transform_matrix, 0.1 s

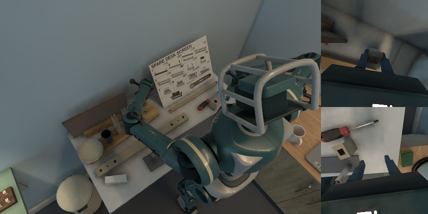R 301 -318 97, 0 0 -100, 15 -99 0, 57. L 611 127 59, 31 6 -95, 19 -98 0, 33. Base. Camera -84 449 1220, 42 -29 -86, -56 -83 0
right matrix: 0.988 0.155 0.000 0.301 0.155 -0.988 0.003 -0.318 0.001 -0.003 -1.000 0.097; gripper: 0.057
left matrix: 0.933 0.191 0.306 0.611 0.182 -0.982 0.061 0.127 0.312 -0.001 -0.950 0.059; gripper: 0.033
base: 0.000 0.000 0.000

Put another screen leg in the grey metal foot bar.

right matrix: 0.985 0.174 0.001 0.308 0.174 -0.985 0.004 -0.299 0.002 -0.003 -1.000 0.110
left matrix: 0.932 0.192 0.307 0.611 0.182 -0.981 0.061 0.126 0.313 -0.001 -0.950 0.074; gripper: 0.000
